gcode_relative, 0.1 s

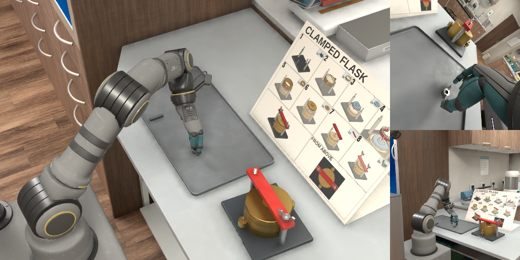R 453 127 34, 0 0 -100, -20 -98 0, 30, tips 13 10 104, 13 69 105, 5 36 62. Base. Camera 27 -698 1038, 32 62 -72, 89 -46 0

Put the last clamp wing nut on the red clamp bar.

G91 G1 X0.1 Y0.2 Z-3.2 A0.0 B0.0 C0.0 S29.7
